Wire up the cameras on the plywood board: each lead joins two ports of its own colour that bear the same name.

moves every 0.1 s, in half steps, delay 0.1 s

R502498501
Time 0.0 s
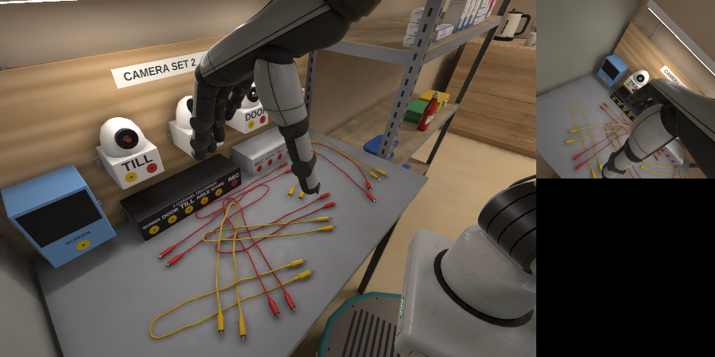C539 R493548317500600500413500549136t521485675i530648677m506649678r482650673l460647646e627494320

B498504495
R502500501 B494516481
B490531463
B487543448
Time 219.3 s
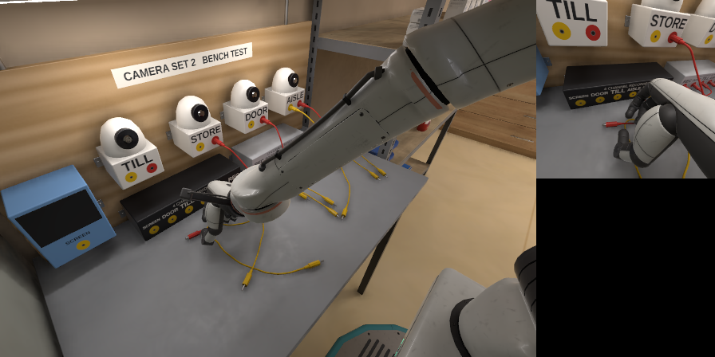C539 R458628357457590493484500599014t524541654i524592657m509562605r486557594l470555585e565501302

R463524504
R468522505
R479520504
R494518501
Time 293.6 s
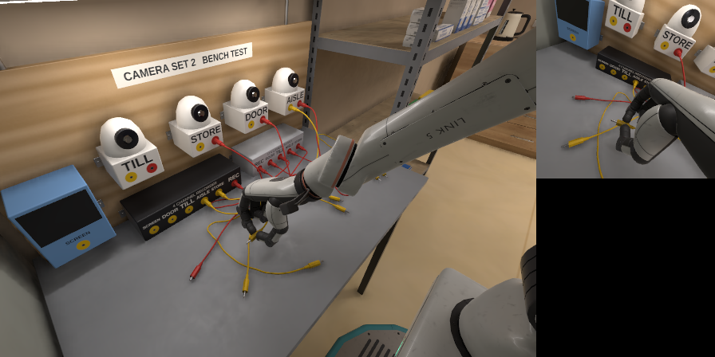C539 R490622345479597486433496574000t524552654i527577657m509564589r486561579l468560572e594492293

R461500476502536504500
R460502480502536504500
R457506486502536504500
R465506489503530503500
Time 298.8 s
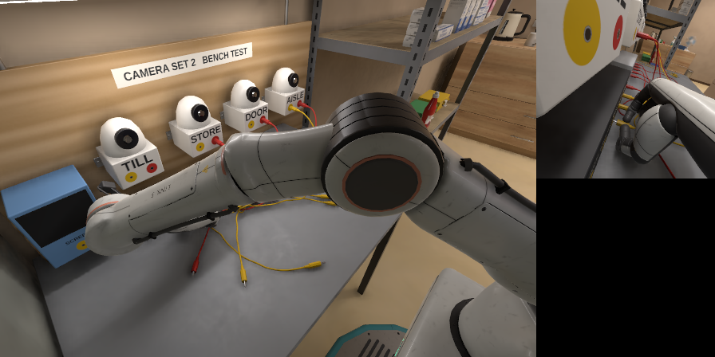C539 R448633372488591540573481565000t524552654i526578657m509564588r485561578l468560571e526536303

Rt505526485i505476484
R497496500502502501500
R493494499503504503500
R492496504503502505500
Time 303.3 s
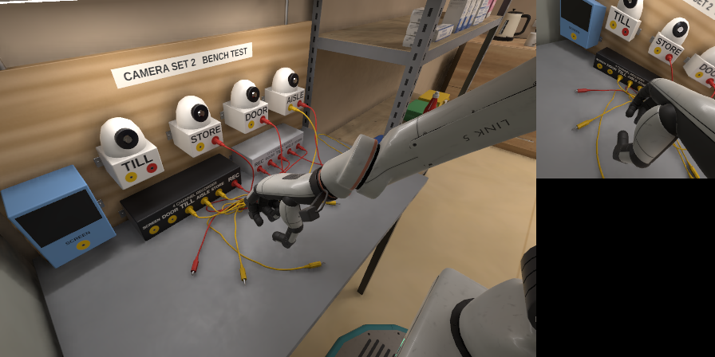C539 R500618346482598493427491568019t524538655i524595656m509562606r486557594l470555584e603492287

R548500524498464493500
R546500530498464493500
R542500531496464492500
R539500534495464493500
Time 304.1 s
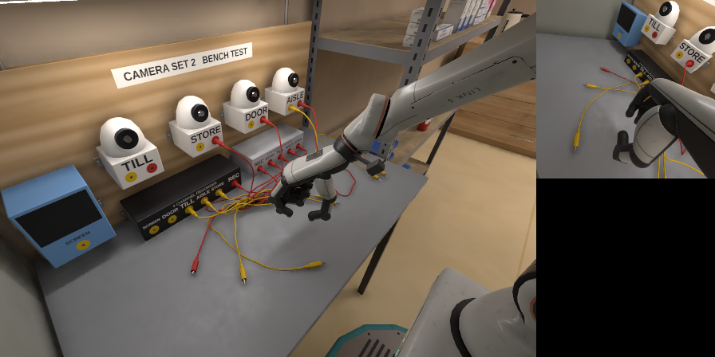C539 R520618358497599484402500518019t524538655i524595656m509562606r486557594l470555584e596493297

R523502542491466495500
R523504542491466495500
R521504543491464495500
R520506545490464497500
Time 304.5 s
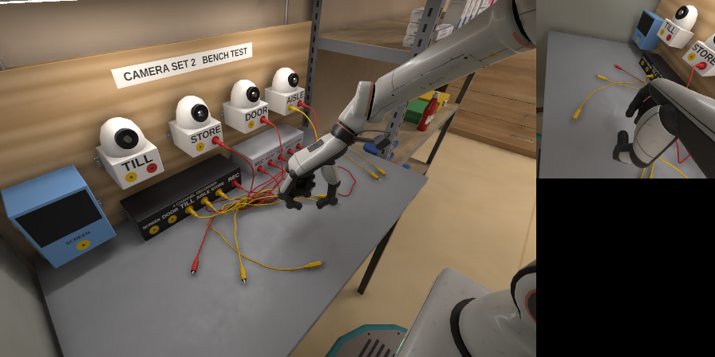C539 R526618366505598479400503491019t524538655i524595656m509562606r486557594l470555585e590496312

R520506548490464497500
R519508552490464497500
R520510555490464497500
R522514562490464497500
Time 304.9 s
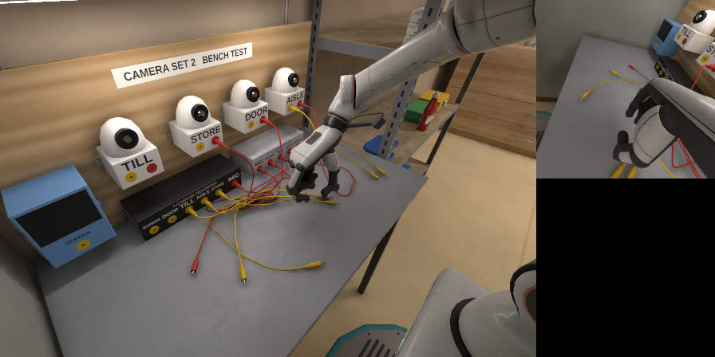C539 R531620377513596475407503463019t524538655i524595656m509562606r486557594l470555585e585504329

R524518569488466495500
R527534571487470494500
R526548566485478493500
R517536540491488495500
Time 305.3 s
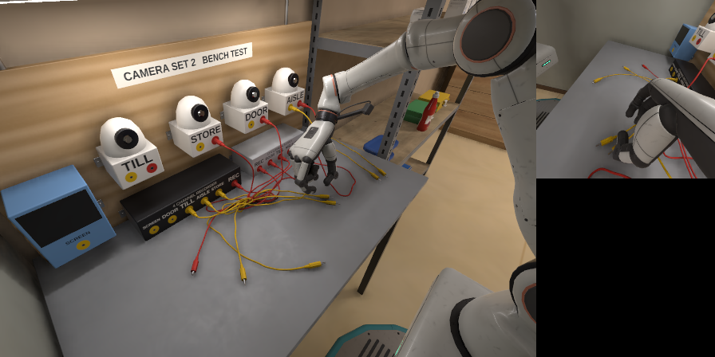C539 R538624391522593471420501441019t524538655i524595656m509562606r486557594l470555585e579518347

R503514513
R497498497501498498500
R497500497
hold
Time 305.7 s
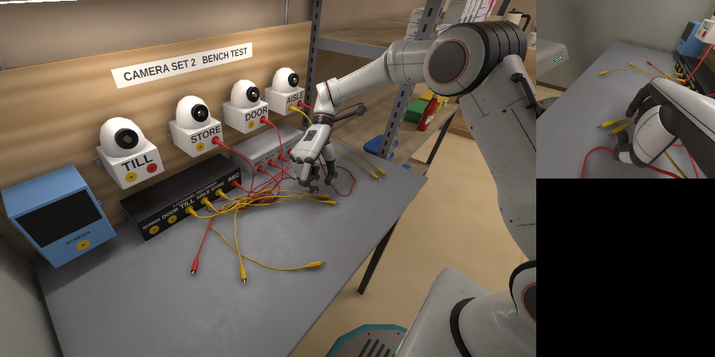C539 R540628396526591468423499436019t524538655i524595656m509562606r486557594l470555585e577526354

hold
R511508483
R522516467
R526518459
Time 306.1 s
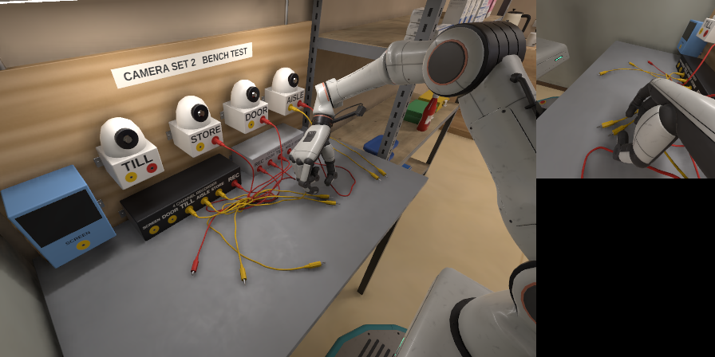C539 R540629396526591468423500436019t524538655i524595656m509562606r486557594l470555585e578526354

R522516464
R513518477
R505520491
R501520498
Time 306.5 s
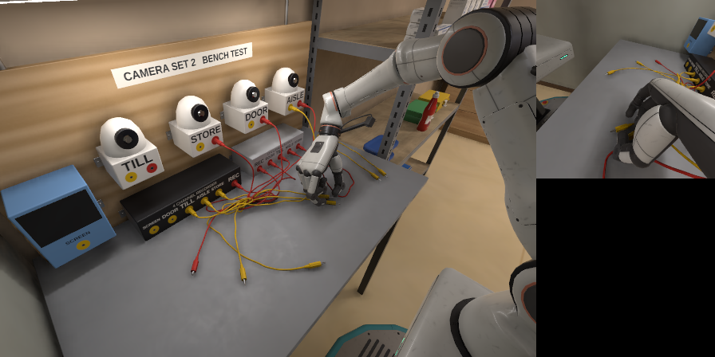C539 R545634388526591469423500436019t524538655i524595656m509562606r486557594l470555585e579522351

R500516500
R500508500
R501504498
hold
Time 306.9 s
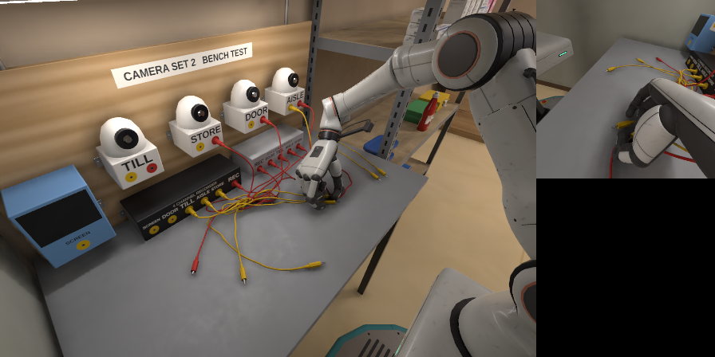C539 R545637388526591468423500436019t525539655i524595656m509562606r486557594l470555584e579523352

Rt499500500
Rl500501500
hold
R501506498i499500501
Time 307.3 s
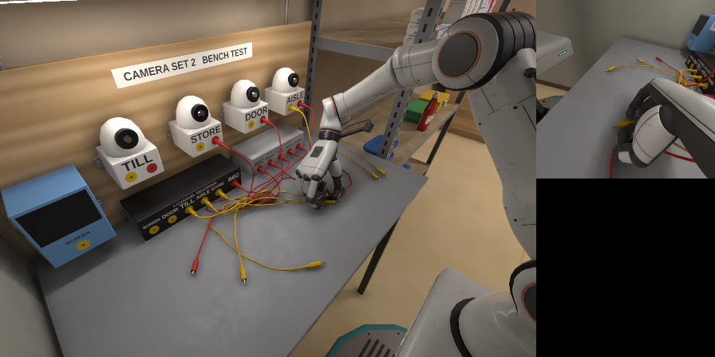C539 R545637388526591469423500436019t525539654i524595656m509562606r486557594l470555584e579523352

R501508498
Rt498500500
Rr500500499
Rl501499501
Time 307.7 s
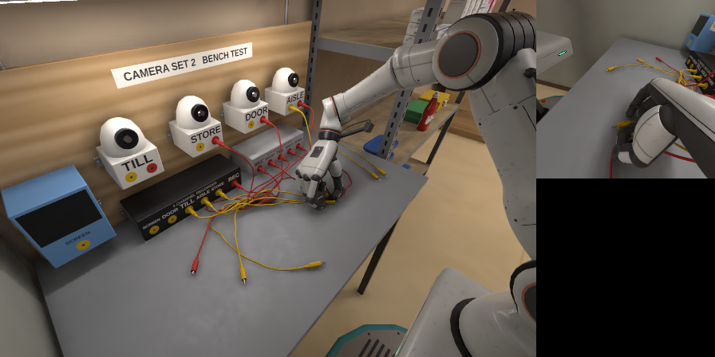C539 R545637388526591469423500436019t525538654i524595656m509562606r486557594l470556584e579523352

hold
hold
Rt499504501i500497501
Rt499505501i500496501
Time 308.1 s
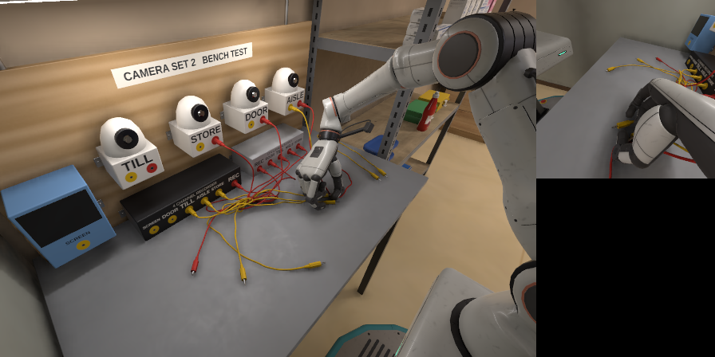C539 R545637388526591469423500436019t525538654i524595656m509562606r486557593l470555585e579523352

hold
Rt499503500i500496500
Ri500495500
Rt499502500
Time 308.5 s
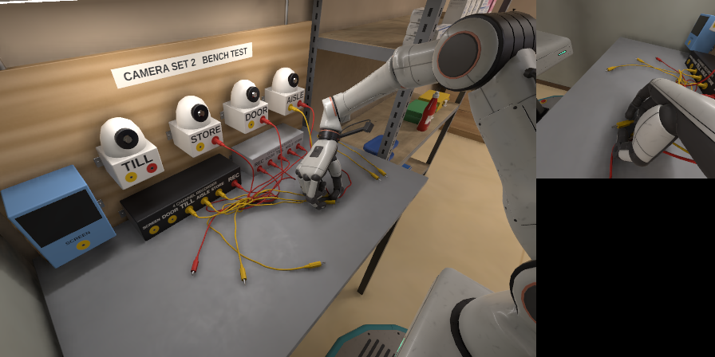C539 R545637388526591469423500436014t525542655i525591656m509562605r486557593l470555585e579523352

R501506496500500500500t499503501i501496501
Rt499504501i501496501
Rt499504500i500496500
Rt499504500i500495500
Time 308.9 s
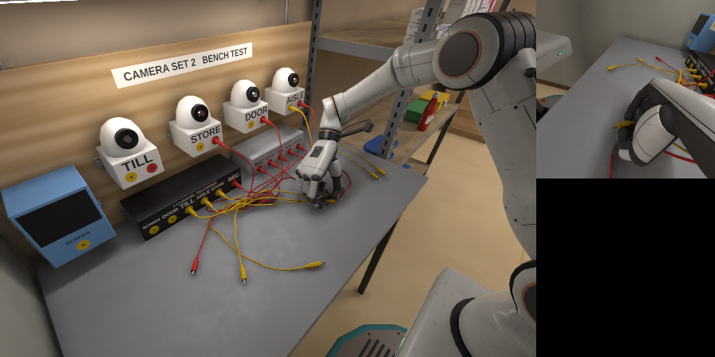C539 R545637388526592469423500436009t526544655i526586656m509562605r486557593l470555585e579523352

Rt498500500i499501500
Rt499506498i501494498m500500499r500500499l500501498
R503506497t501517493i503484492m500500496r500500496l500500496
Rt502525488i505476486m500499495r500500496l501500496
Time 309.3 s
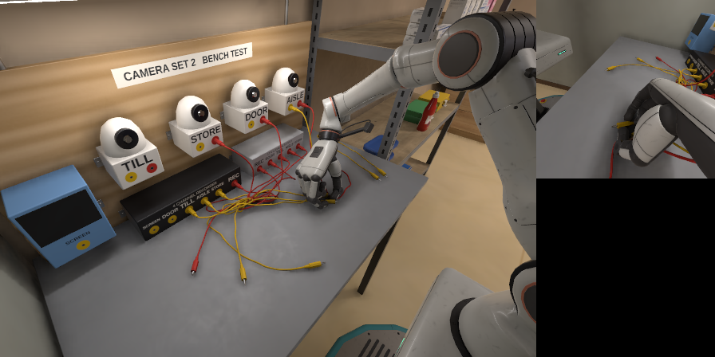C539 R545637388526592469423500436006t526546654i526583656m509562605r486557593l470555585e579523352

Rt502524489i504479488m500500495r500500496l501501496
Ri504480488m500500495r500500496l501501496
Rt502523489i504480488m500500496r500501496
Rt502524489i504478488m500500496r500501496l500501497
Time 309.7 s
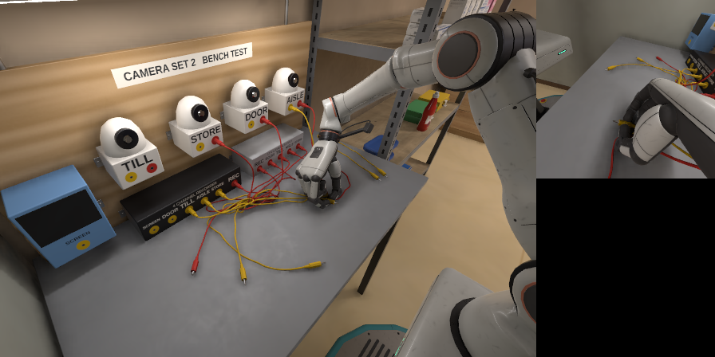C539 R545638388526592469423500436000t526551653i527578654m509562598r486557587l470556579e579523352

Rt502524488m500500496r500501496l500501497
Rm500500496r500501496l500501497
Rt502525487i505477486m500501496l500501497
Rm500501497r499502498
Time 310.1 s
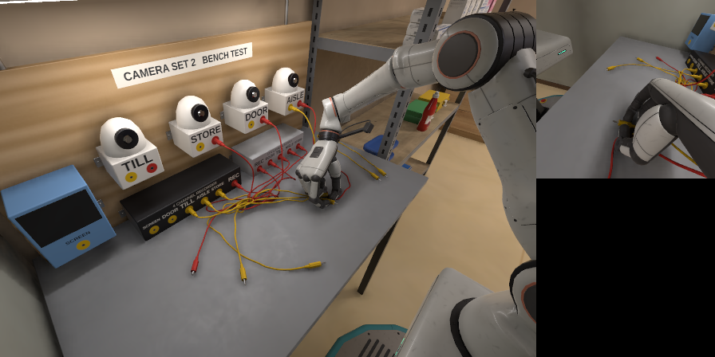C539 R545638388526592469423500436000t526551653i526578655m509562593r486558582l470558575e579523352

hold
R498494493500498500500m500502498r499502498l500501499
R493482489502498501500
R481472479506504502500t502524488i505478487r500502499
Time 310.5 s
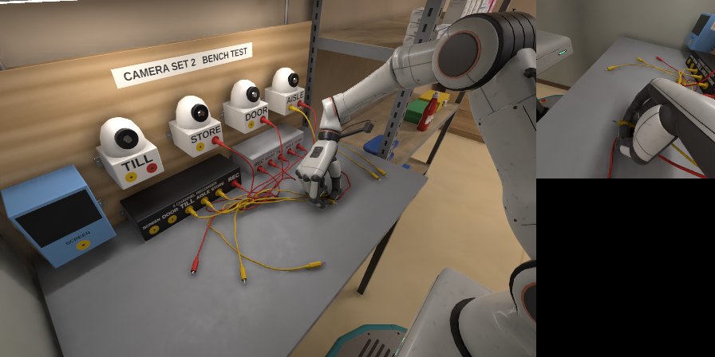C539 R545637388526592469423500436000t526551653i526578655m509563590r486560580l469559573e579523352

R469466472512512502500t501520490i504481489m500500499r500502498l500501499
R458468463516522503500t500516492i503485492m500501497r500502497l500501498
R452470458517530504500t500515493m500500499r500501498
R452476458517534504500t501518491i504483490r499500500l501499500
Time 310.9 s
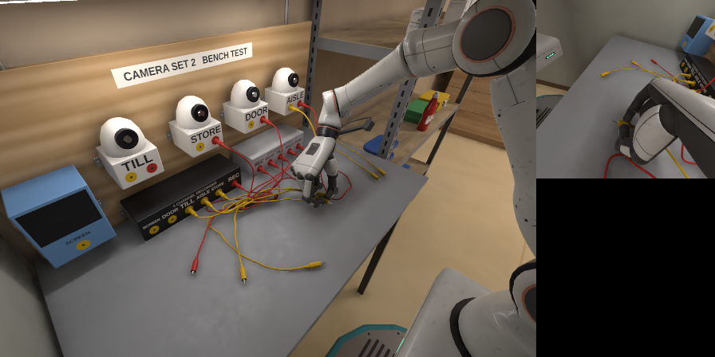C539 R538631383523594474418504443000t526551654i526578656m509565587r486562578l468560571e580514342

R456480462515534504500t501521490i504480489m500499502l501499501
R458484463513536506500t502524488i505478487r500500501
R461486466513538506500t502526486i505476485r500500501
R464488468511538506500l501500501
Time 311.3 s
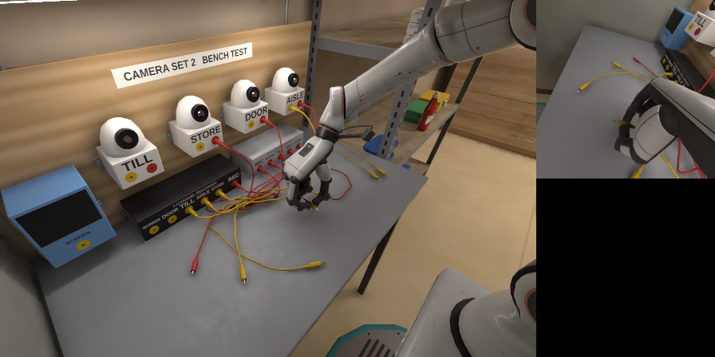C539 R527627375515597480406508466000t526551654i526578656m509564588r485562578l468560571e583503328

R466488469509538505500
R467490471509538505500
R468490469508538506500
R468492469508536506500
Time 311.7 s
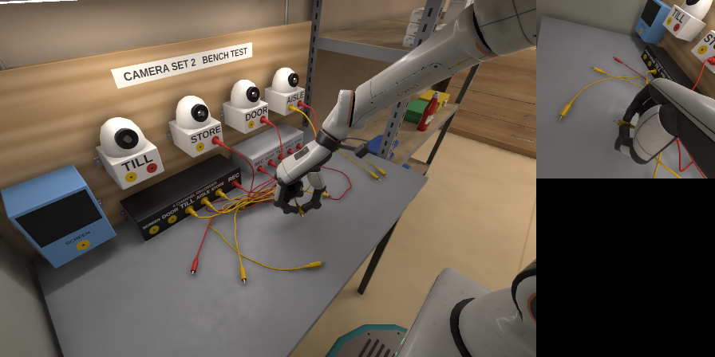C539 R519625368508598484400507495000t526552654i526578656m509564589r486562579l469560572e586497315

R467492471508538506500
R467492471506538508500
R469492472505538507500
R467494471505538507500
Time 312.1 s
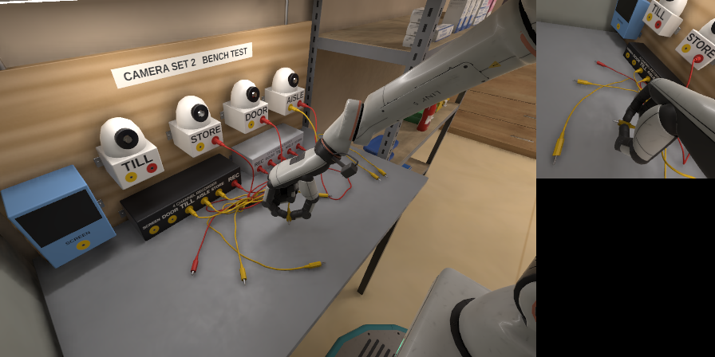C539 R511624362500599487403503524000t526552654i526578656m509564589r486562579l469560572e590494303

R466494469504538508500
R466492469504536508500
R466492469504536508500
R466494469501536508500
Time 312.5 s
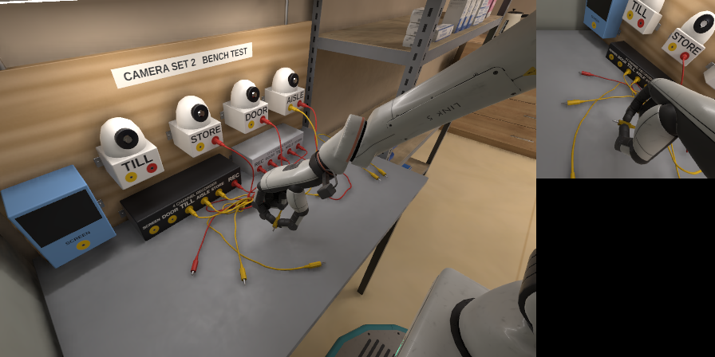C539 R503623356491599490414498551000t526552654i526578656m509564589r486562579l469560572e594492295

R463494470501536508500
R461496468501538508500
R460494470501538508500
R459496471501536508500
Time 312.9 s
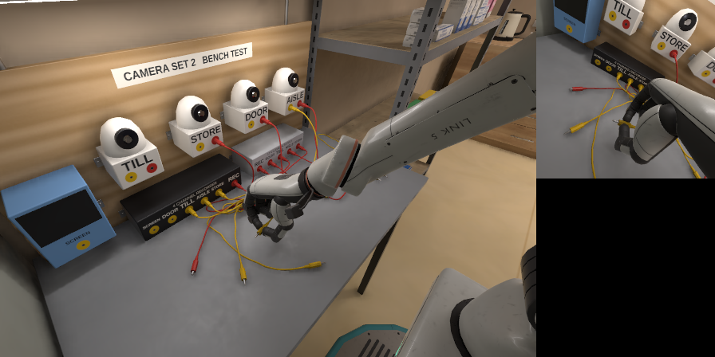C539 R494622349483598494432493573000t526552654i526578656m509564589r486562579l469560572e595492292

R458498473502536507500
R456500475502536507500
R457502477501536506500
R454504483503536505500
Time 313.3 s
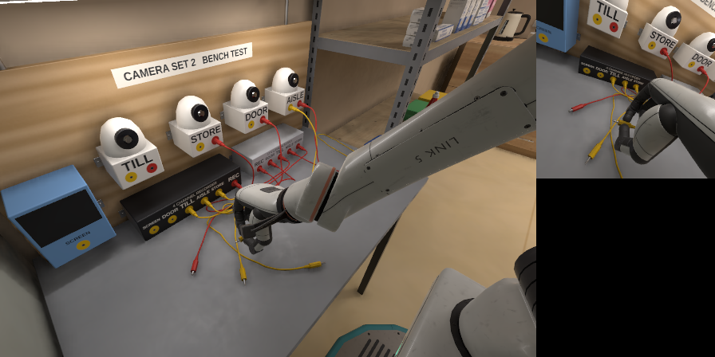C539 R486622344477597500453489588000t526552654i527578656m509564589r486562579l469560572e589493292

R455506486503536505500
R455508489503536505500
R455510495506536505500
R458510501506536505500
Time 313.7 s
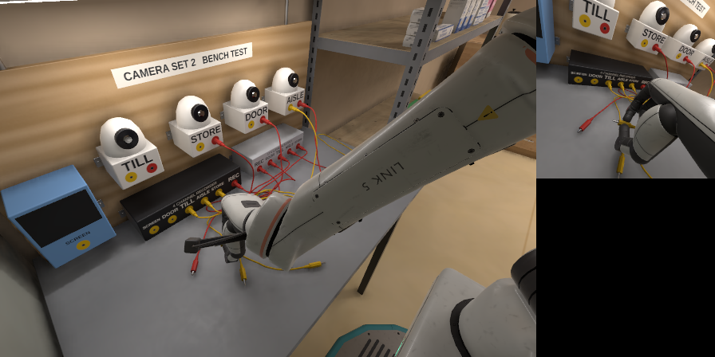C539 R474623341474596510484486598000t526552654i527578656m509564589r486562579l469560572e574496292

R459512505506536505500
R461512510506536505500
R461514512506536508500
R462514515506536508500
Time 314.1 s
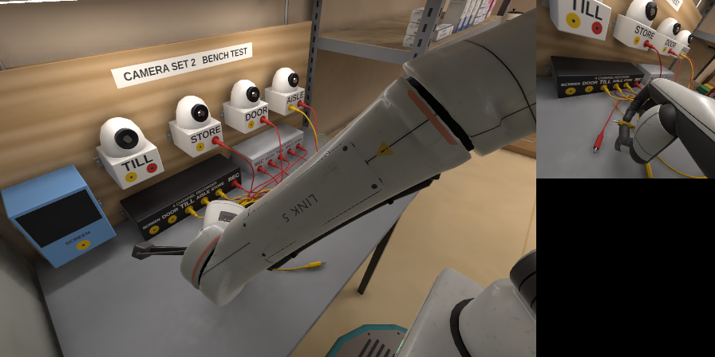C539 R465626342475594521513481597000t526552654i527578656m509564589r486562579l469560572e557504291

R462514518506536508500
R464512522506536508500
R464514525508536509500
R462514528507536511500
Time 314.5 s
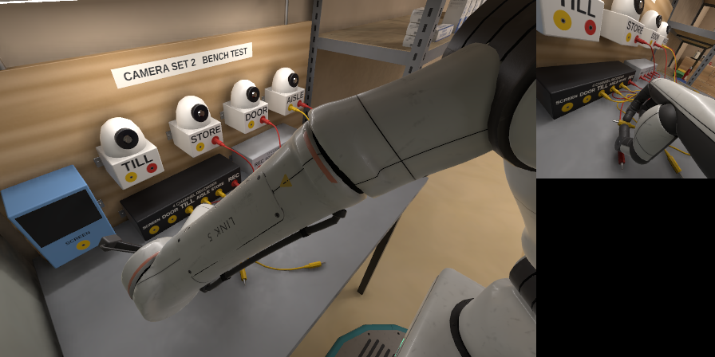C539 R456629347477592533541479589000t526552654i527578656m509564589r486562579l469560572e542514291

R460514530507534511500
R458512535505532512500
R458510538504528514500
R473504527504516511500
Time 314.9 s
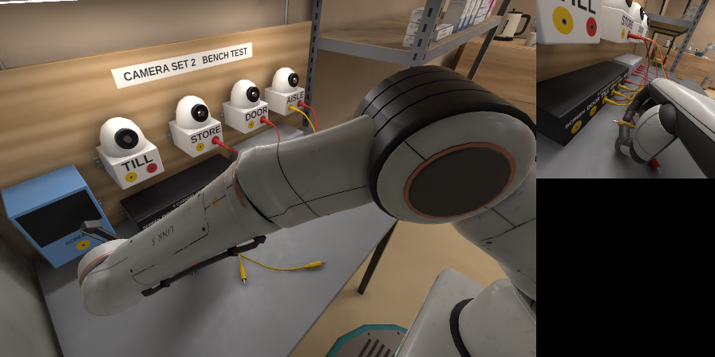C539 R447632354480588543564479574000t526552654i527578656m509564589r486562579l469560572e529529293

R491500511
R502496501500500503500t503524486i505477485
Rt502520489i504481489m500501499r500501498l500500499
Rt501516492i503485492m500501497r500501497l500501498
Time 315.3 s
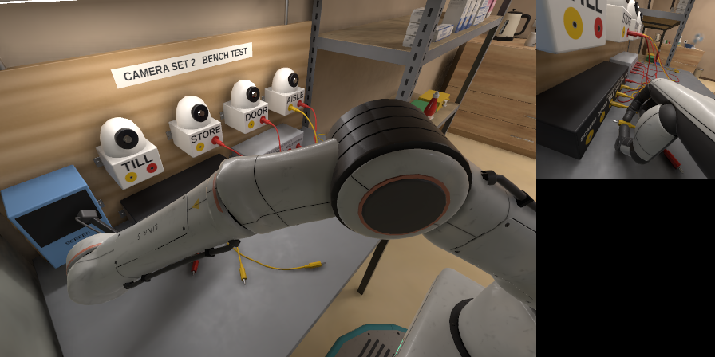C539 R443633358480587546571481568000t526552654i526578656m509564589r486562579l469560572e526535295

Rt500512494i502489494m500501498
R495500506504502498500m500499500r499500500l501500500
R490504515508506496500m500499502r500500501l501499501
R488508521510508498500t501513493i502487493
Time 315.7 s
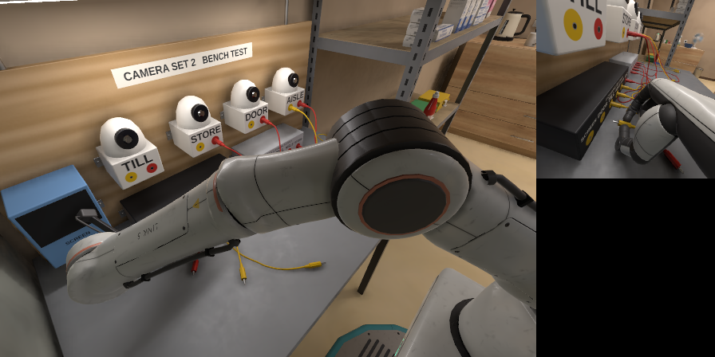C539 R443633359480586547571480568000t525551654i526578656m509565586r486562577l468561570e525536295

R488506521510506498500r500500501
R493502512t501512494i502488494l501500501
hold
R503496500502500501500m500500501
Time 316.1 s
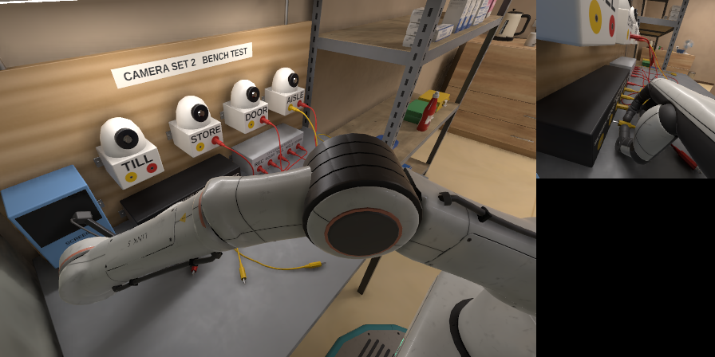C539 R440635363485584552573474563000t525551654i526578656m509564588r486562579l468560571e521544296

hold
hold
R497498503
R495498506
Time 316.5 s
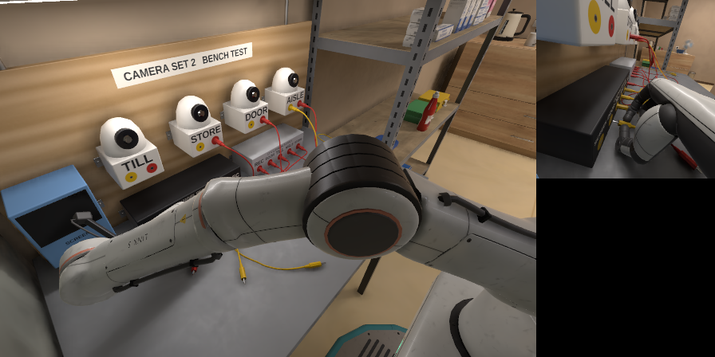C539 R440635363484584553573474563000t525551654i526578657m509564589r486562579l469560572e521544296

R495498506
R496498505
Rt502514493i503485492
R497496503t502516492i503483490
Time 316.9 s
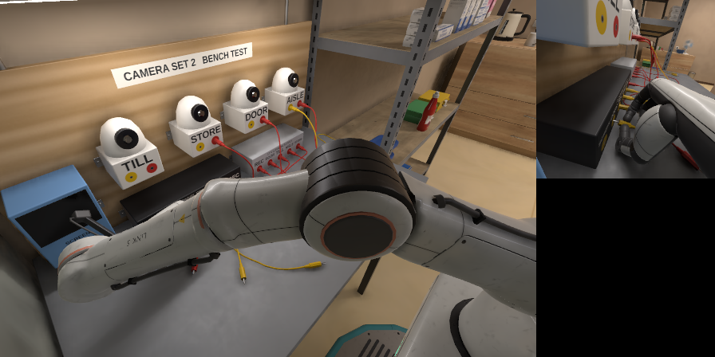C539 R439635364485584553573474563000t525552654i526579657m509564589r486562579l469560572e520546297

Rt503519490i504481488
Rt503521488i501479486
Rt505524487i499477485
Rt507525486i504476484
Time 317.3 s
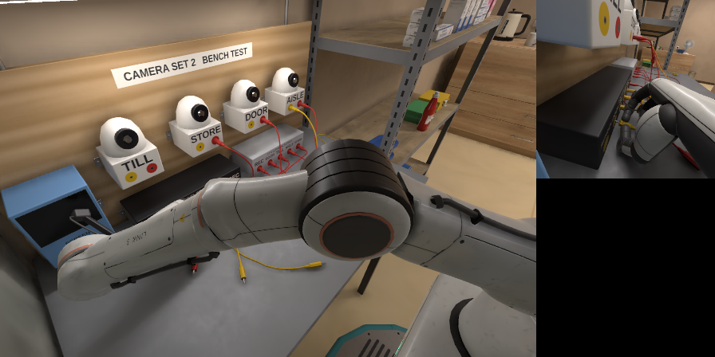C539 R439635364484584553573474563000t523552654i528578657m509564589r486562579l469560572e520546297

R504500501i505476483
hold
hold
hold
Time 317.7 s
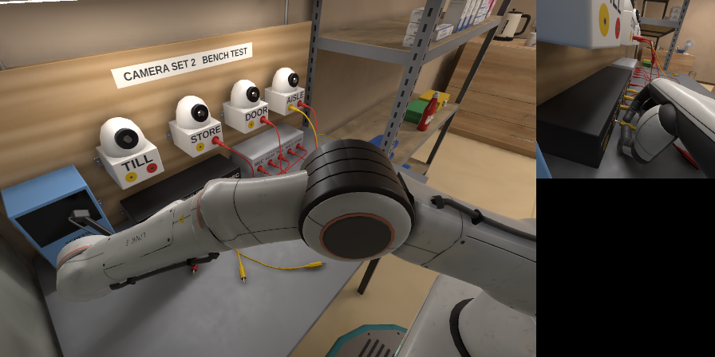C539 R439634364484583553573474563000t522553654i526578657m509564589r486562579l469560572e520546297

R502494501498502499500
R500490500
R498488499497500497500
R497486497497500497500
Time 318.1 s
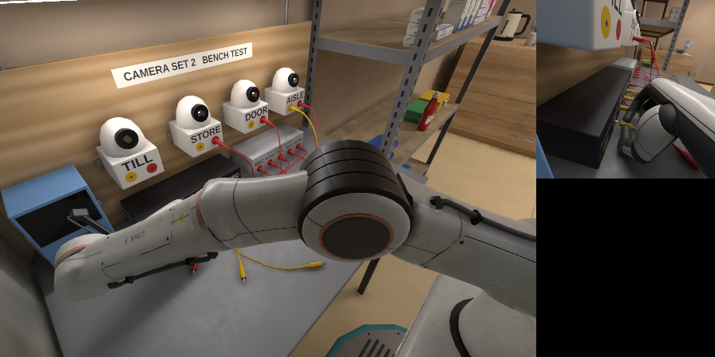C539 R439634364485584552573474563000t522553654i526578657m509564589r486562579l469560572e520546297

R497486500
R496488502
hold
Rt509524486
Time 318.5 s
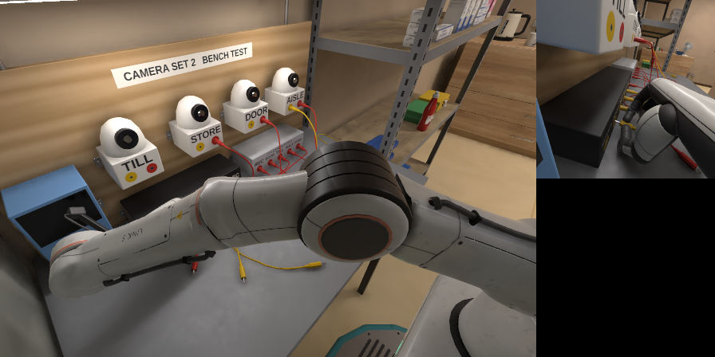C539 R438633364487585551573474563000t522553654i526578657m509564589r486562579l469560572e520547297

hold
hold
hold
hold
R496490505
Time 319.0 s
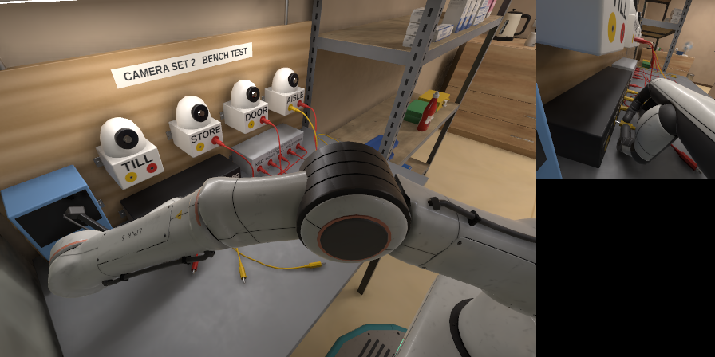C539 R438633364487585551573474563000t523553654i526578657m509564589r486562579l469560572e520547297

R494490508
R491490511
R488492511
R486492511
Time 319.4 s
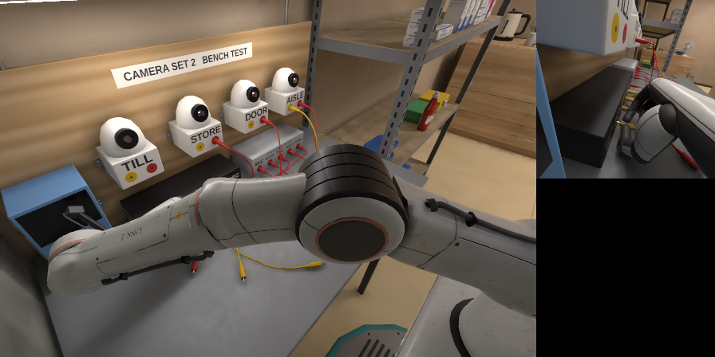C539 R437633364487585551573474563000t523552654i526578657m509564589r486562579l469560572e519548297

R484490513t505524486
R487492513
R492494509
R495496506
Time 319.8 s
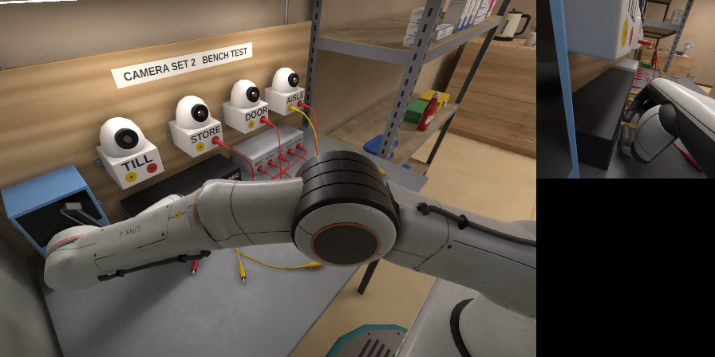C539 R436632366487585551573474563000t522553654i526578657m509564589r486562579l469560572e518550298

hold
hold
R497496503t505520489i505480487
R500498500500500500500t502508497i502492496
R501498498t500499500i500501500
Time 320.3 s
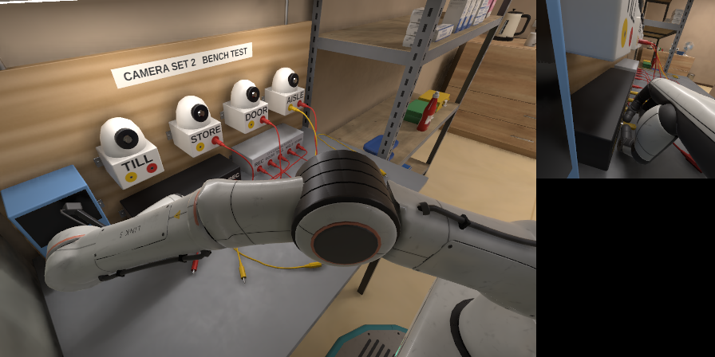C539 R436632366486585551573474563000t522553654i526578657m509564589r486562579l469560572e518550298

hold
R507500495498498499500t500498500i500501500
R513502490497496497500t500497500i500502500
R519502487497494497500t500494500i499506500m500499502r500499501l500499501
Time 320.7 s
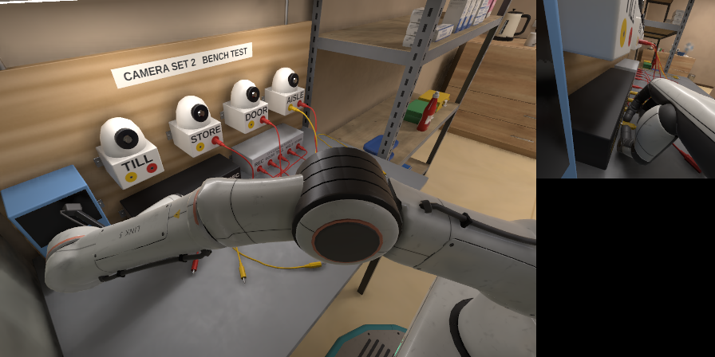C539 R436632365486585551572473564000t522551654i526581657m509564589r486562579l469560572e519549298

R520502488498494499500t501494500i498508499m500499508r500497506l501498505
R517498488498494499500t502497501m500499508r500495507l501498504
R517500488496496499500i500502500m500500509r500498508l501498507
R511498493i500499500m500499508r500500505l500500505
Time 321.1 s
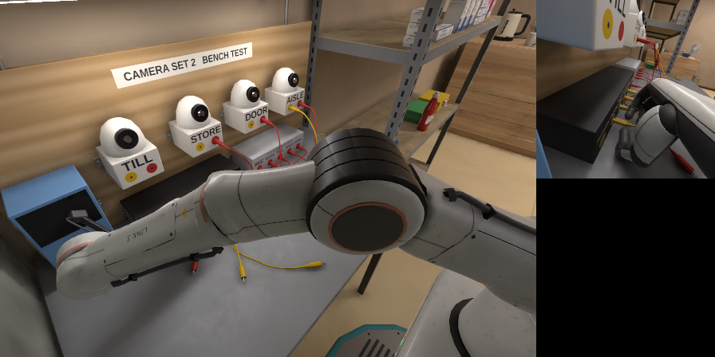C539 R439633362485586548568474568009t523545654i525589656m509563597r486557586l469558576e521543296

R507498498498498499500m500500503r500500506l500501504
R503498500m500500503r500500503l500500502
Rm500500503r500500503l501500502
Rt500502500i500497500r500500502l501498503
Rt501505500i501495500
